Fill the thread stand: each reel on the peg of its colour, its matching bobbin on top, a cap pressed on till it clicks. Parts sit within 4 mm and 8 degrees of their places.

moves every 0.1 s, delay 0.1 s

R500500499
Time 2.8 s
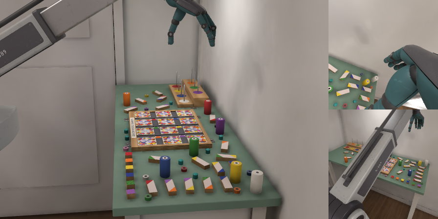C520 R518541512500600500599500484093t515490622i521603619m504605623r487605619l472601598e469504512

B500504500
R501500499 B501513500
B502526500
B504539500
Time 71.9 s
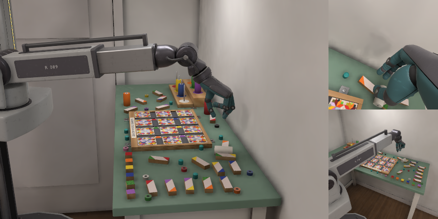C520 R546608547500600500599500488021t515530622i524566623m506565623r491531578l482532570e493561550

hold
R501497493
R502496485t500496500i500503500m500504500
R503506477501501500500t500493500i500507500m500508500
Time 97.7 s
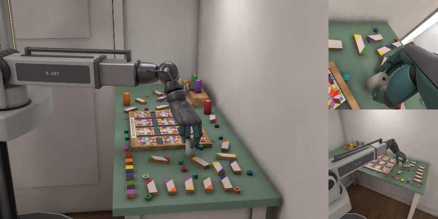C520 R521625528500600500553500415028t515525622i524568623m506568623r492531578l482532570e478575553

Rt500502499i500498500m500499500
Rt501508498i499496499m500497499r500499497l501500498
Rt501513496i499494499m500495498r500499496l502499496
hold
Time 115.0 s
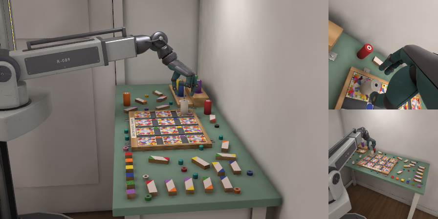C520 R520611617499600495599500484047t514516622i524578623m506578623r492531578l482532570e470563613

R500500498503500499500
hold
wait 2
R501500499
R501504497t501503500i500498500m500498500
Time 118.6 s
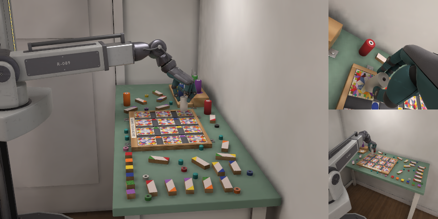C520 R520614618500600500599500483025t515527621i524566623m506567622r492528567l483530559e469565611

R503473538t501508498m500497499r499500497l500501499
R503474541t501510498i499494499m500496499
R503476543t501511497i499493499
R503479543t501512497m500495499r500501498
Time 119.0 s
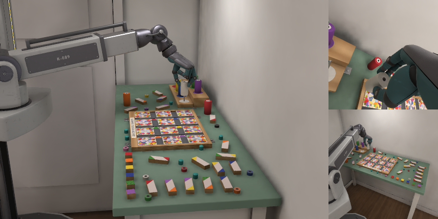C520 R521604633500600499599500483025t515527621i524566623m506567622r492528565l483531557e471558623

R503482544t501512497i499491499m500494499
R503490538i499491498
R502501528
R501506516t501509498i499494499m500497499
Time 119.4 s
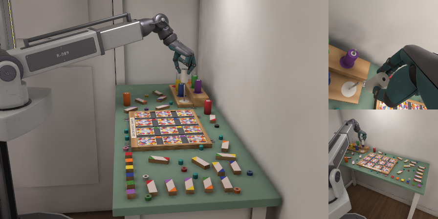C520 R522596652500600499599500483024t515527622i524566623m506566623r492529564l483531557e473551639

Rt501505499i499497499m500500499l501500501
R501501499t501504499r500501501l501500504
R501500498501500500500r500501503l501500505
Rm500499500r499501503l500500506
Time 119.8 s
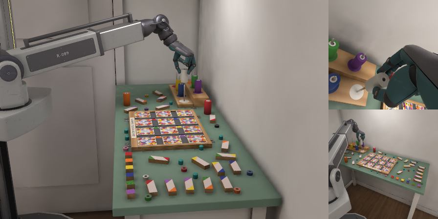C520 R522598656500600500599500483025t515526622i524566623m506567622r492529565l483531558e473553643

R501502499t501508498i500495499m500497499l500500503
R501506499t501510497i500494499m500496499r500500497l501500500
R501509499l501500498
R501509499i499494499l501500497
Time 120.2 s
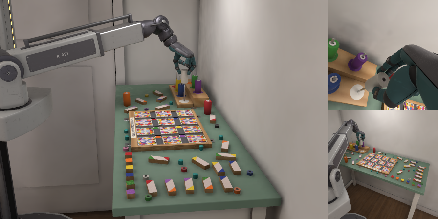C520 R522599656500600500599500483025t515527622i524566623m506566622r492530569l483531561e473554643

R500512499t501509498r500500496
R500516499
R501520499
R501524498
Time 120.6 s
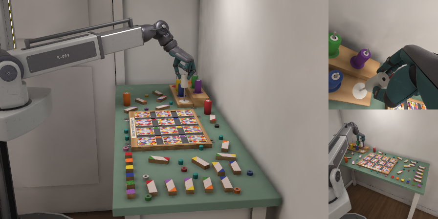C520 R522606657500600500599500483024t515527622i524566623m506566622r492529565l483531557e473561643

R501525498t501508498
R501525499m500497499
R500521499
R500515499
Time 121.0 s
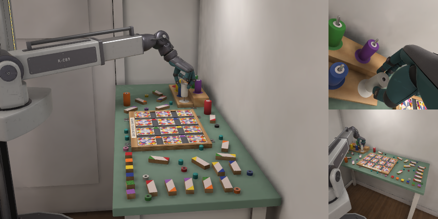C520 R522617656500600500599500483024t515527622i524566623m506566622r492529565l483531557e473570643

R500508499t501507498i499495499
hold
Rl501500501
Rt501508498
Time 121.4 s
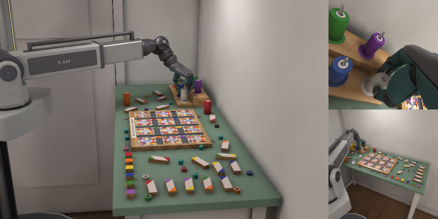C520 R522620656500600500599500483025t515527622i524566623m506566622r492529565l483531557e473571643

Ri499494499
Rt501504499i499497500m500499500r500500499
Rt500499500i500500499m500499500r499500500l499500500
Ri500501500m500501500r499500500l499500500
Rt500499500r500500499l501500500
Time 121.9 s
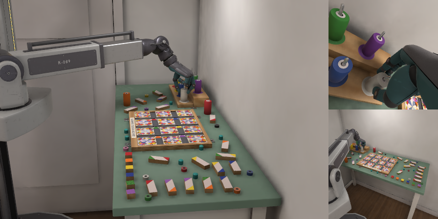C520 R522620656500600500599500483026t515526622i524567623m506567623r492529565l483531557e473571643

Rt500499500i500501500m500502500r501500500l501500500
Ri500501500m500502500
Rt500495500i500505500m500505500r500500501l500500501
Rt500494500i500508500m500506500r499500505l500500502
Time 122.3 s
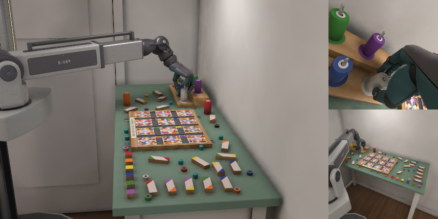C520 R522620656500600500599500483029t515525622i524568623m506569623r493529565l483531557e473571643

Rt500496500m500506500r499499506l500501508
Rt500498500r499501509l500501507
Rr499501505l500501506
Rr500501503
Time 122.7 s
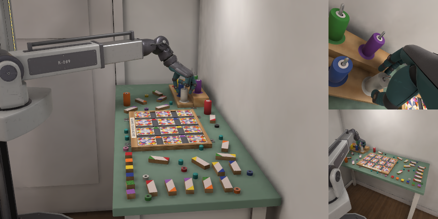C520 R522620656500600500599500483041t515520622i524576623m506575623r492529574l483531564e473571643

Rr500501503l500501506
Rr500501503l500500505
hold
Rr500501501l500501502
Rl500501502
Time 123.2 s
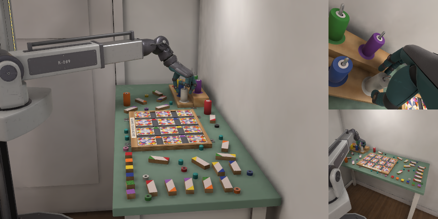C520 R522620656500600500599500483041t515520622i524576623m506576623r492531578l482532569e473571643

R501495499
R501485499
R502475496
R506466492
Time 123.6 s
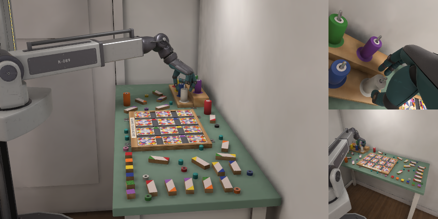C520 R522614656500600500599500483041t515520622i524576623m506576623r492531578l482532570e473566642

R513469483500501500500
R523482472
R529495464500502500500
R531503461500502500500
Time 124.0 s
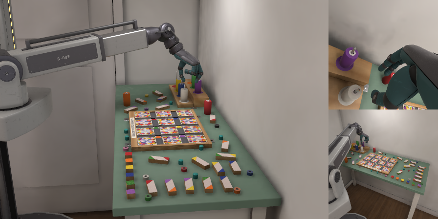C520 R529605647500600500598500482041t515520622i524576623m506576623r492531578l482532570e478559637

R530508461500502500500
R529512464500502500500
R523515471
R515519480500501500500
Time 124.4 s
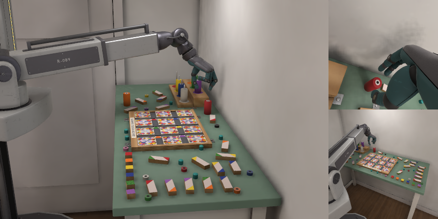C520 R542610631499600500598501479041t515520622i524576623m506576623r492532578l482532570e491561624

R508515489
R503506496
hold
R500500499
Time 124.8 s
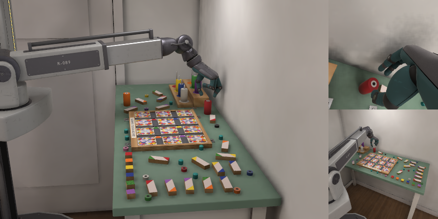C520 R545615627499600500598501479041t515520622i524576623m506576623r492532578l482532570e494566620

hold
R500504499
R500511499
R500516499
R500517499
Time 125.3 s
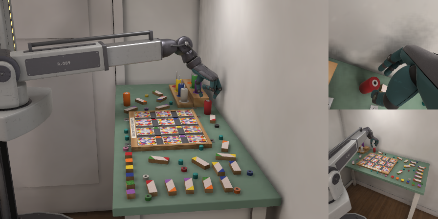C520 R545617627500600500598500479041t515520622i524576623m506576623r492532578l482532570e494569620

R500515499
R500512499
R500507499
hold
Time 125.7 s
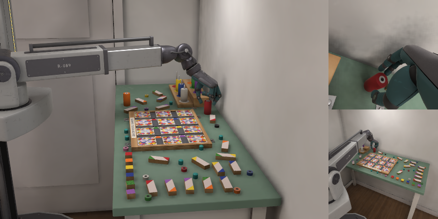C520 R545624627500600500598500479041t515520622i524576623m506576623r492532578l482532570e494574620

hold
hold
Rt500503500i499496500m500497500
Rt500505500i499494500m500496500
Rm500496500
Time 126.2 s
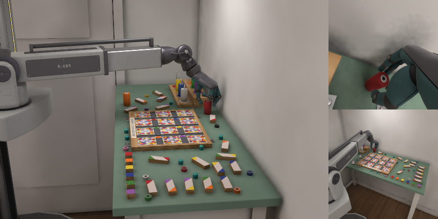C520 R545624627500600500598500479039t515521622i524574623m506574623r492532578l482532570e494575620

Rt500504500i500494500m500496500
Rt500503500m500496500
Rt500503500m500496500
Rt500499500m500501500
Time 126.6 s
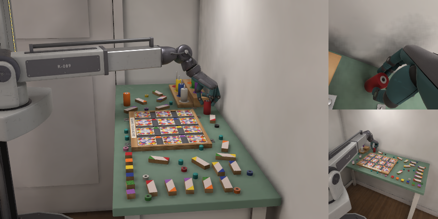C520 R545624627500600500598500479028t515525622i524568623m506569623r492532578l482532570e494575620

Rt500504499i500496500m500499500r500499498l500500499
Rt501507498i500495499m500499499r500499496l501499496
Rt501505498i500496499
Rt501506499i499495499m500498500r500499496l501499496
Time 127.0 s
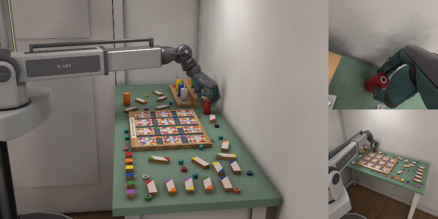C520 R545624627500600500598500479026t515527621i524567623m506568622r492531576l483532567e494575620

Ri499494499m500498500r500499496l501499496
Rt501507499m500497500r500499496
Rt501509498i499493499m500497499r500499496l501500496
Rr500499496l501500496
R501496499m500497499r500499496
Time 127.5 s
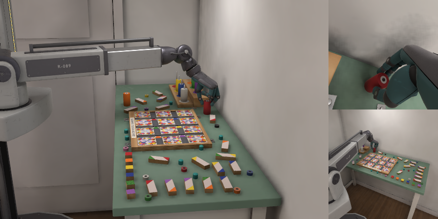C520 R545624627500600500598500479025t515527622i524566623m506567622r492529571l483531562e494575620

R501487499r500499496l501500497
R499475501r500499496
R496463504t501508498m500498500r500500496l500500498
R492457509i499494499
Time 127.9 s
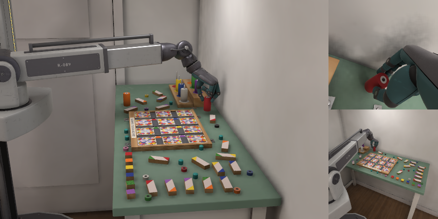C520 R545619627500600500598500479025t515527622i524566623m506567622r492528568l484531559e494570620

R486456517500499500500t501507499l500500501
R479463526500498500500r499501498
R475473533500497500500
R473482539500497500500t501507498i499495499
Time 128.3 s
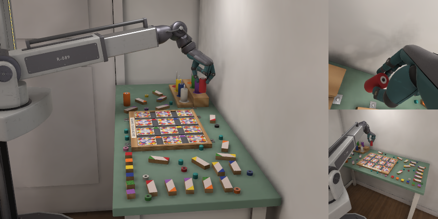C520 R537599637500600500598500481025t515526622i524566623m506567623r492529566l483531558e486552629

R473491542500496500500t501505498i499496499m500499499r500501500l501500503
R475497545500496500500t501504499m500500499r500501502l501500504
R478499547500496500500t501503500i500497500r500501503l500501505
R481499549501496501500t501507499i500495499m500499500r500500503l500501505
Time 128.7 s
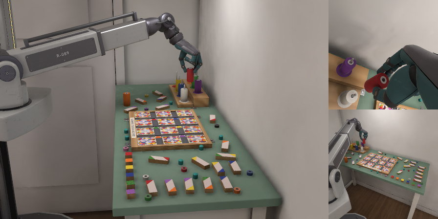C520 R527595654501600500599499485025t515526622i524566623m506567622r492530567l483531559e478550641

R484499549501497501500t501512497i499493499m500496499r500500499l500500502
R487499550501497500500r500499496l501500498
R489499550500496500500t501510497l501500496
R492499550500496500500t501507498i499494499m500497499r500499496
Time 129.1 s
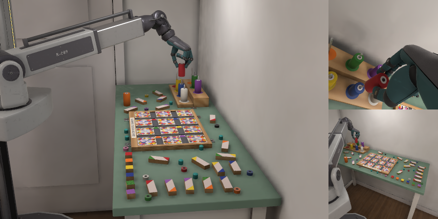C520 R518595679500600500600500491024t515527622i524565623m507567622r492529568l483531561e471550664

R494499552501497500500t501506499i499495499m500498500r499500498l501500500
R496500551501497500500t501505499i500497499m500499500r499501501l501500503
R498502551501497500500t501504499r499501503l501500505
R499505544501497500500r500501504l500500505
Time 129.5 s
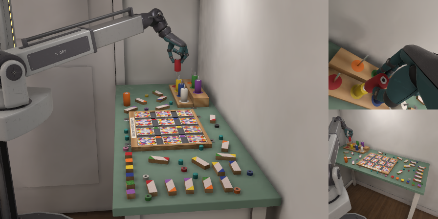C520 R515595703500600500600500496025t515526622i524565623m507567623r492529567l483531560e470550685

R499508532i499497500m500499500r500500504l500501505
R500507520501499500500t501506499i499496500r500500502
R501503508t501507498m500498499r500500499l501501501
Rt501506499
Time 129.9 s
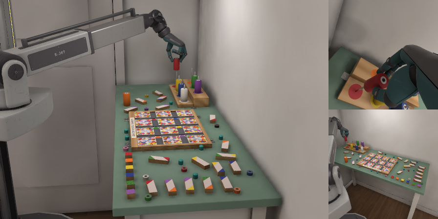C520 R515598716500600500600500498025t515526622i524566623m507567623r492530572l482531565e471552693

Rl501500499
Rt501505499m500499500
Rt501504499i499497499r500500499l501500501
Rr499500501l500500502
